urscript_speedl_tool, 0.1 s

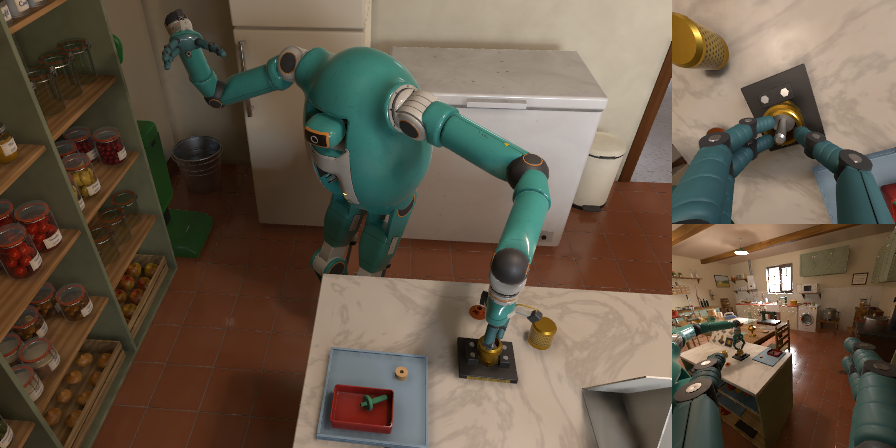R -381 533 1362, 39 7 -92, -92 -1 -39, 126, tips 0 -75 146, 12 74 147, -12 74 147. L 337 954 765, 4 100 5, -51 7 -86, 20, tips 0 19 146, 12 -18 147, -12 -18 146. Base. Camera 1047, -1 63 78, 100 2 0

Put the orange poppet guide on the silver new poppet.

speedl(in_tool([0.000, 0.000, 0.000, 0.00, 0.00, 0.00]), a=5) # right
rq_move(0) # right
set_thumb([0.000, 0.000, 0.000]) # right
set_index([0.000, 0.000, 0.000]) # right
set_middle([0.000, 0.000, 0.000]) # right
speedl(in_tool([0.001, -0.001, -0.029, 0.00, 0.00, 0.00]), a=5) # left
rq_move(199) # left
set_thumb([0.000, 0.000, 0.000]) # left
set_index([0.000, 0.000, 0.000]) # left
set_middle([0.000, 0.000, 0.000]) # left
set_base([0.000, 0.000, 0.00])
